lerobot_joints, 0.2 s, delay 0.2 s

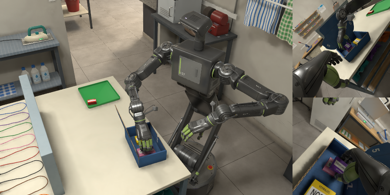R joints 65 11 -66 71 68 -62 -12, 556 56 63, -1 -1 -100, 45 89 -1, 45, tips 15 19 125, 21 79 125, 4 79 125, -13 77 122, -28 76 109. L joints 63 82 -65 122 93 -44 -9, 426 257 159, 12 -13 -99, -70 69 -17, 66, tips 15 -6 124, 21 -88 126, 4 -87 125, -13 -88 122, -27 -89 109. Torso joints 457. Base. Camera 1345 770 1180, -60 -54 -60, -67 74 0
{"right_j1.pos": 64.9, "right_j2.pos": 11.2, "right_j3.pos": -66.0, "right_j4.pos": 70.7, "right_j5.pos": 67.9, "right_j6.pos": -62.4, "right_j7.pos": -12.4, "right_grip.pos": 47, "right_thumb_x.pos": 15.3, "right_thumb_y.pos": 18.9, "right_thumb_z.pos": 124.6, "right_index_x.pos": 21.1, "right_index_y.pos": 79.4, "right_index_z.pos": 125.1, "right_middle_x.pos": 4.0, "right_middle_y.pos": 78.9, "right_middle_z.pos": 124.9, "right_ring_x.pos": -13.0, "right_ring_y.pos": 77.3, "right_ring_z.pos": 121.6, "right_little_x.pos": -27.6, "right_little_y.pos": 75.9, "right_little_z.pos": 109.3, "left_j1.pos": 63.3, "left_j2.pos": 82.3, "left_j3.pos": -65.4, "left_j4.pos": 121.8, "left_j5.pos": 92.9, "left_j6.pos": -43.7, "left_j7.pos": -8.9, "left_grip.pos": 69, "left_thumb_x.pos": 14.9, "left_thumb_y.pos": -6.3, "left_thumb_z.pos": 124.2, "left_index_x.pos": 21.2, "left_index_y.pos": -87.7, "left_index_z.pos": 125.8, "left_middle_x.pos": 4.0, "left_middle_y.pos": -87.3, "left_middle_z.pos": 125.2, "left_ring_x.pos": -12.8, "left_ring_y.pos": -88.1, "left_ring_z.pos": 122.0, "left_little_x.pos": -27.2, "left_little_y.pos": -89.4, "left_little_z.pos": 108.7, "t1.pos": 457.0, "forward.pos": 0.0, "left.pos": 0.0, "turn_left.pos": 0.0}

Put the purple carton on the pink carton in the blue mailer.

{"right_j1.pos": 63.0, "right_j2.pos": 11.0, "right_j3.pos": -67.9, "right_j4.pos": 68.5, "right_j5.pos": 67.7, "right_j6.pos": -58.7, "right_j7.pos": -14.1, "right_grip.pos": 33, "right_thumb_x.pos": 15.6, "right_thumb_y.pos": 19.9, "right_thumb_z.pos": 124.6, "right_index_x.pos": 21.1, "right_index_y.pos": 79.0, "right_index_z.pos": 125.1, "right_middle_x.pos": 4.0, "right_middle_y.pos": 78.9, "right_middle_z.pos": 125.0, "right_ring_x.pos": -13.1, "right_ring_y.pos": 77.3, "right_ring_z.pos": 121.6, "right_little_x.pos": -27.7, "right_little_y.pos": 76.6, "right_little_z.pos": 109.3, "left_j1.pos": 63.3, "left_j2.pos": 82.3, "left_j3.pos": -65.4, "left_j4.pos": 121.8, "left_j5.pos": 92.9, "left_j6.pos": -43.7, "left_j7.pos": -8.9, "left_grip.pos": 69, "left_thumb_x.pos": 15.1, "left_thumb_y.pos": -5.7, "left_thumb_z.pos": 124.0, "left_index_x.pos": 21.2, "left_index_y.pos": -87.7, "left_index_z.pos": 125.8, "left_middle_x.pos": 4.0, "left_middle_y.pos": -87.4, "left_middle_z.pos": 125.2, "left_ring_x.pos": -12.8, "left_ring_y.pos": -88.2, "left_ring_z.pos": 122.0, "left_little_x.pos": -27.3, "left_little_y.pos": -89.4, "left_little_z.pos": 108.7, "t1.pos": 456.8, "forward.pos": -0.1, "left.pos": -0.1, "turn_left.pos": 0.0}
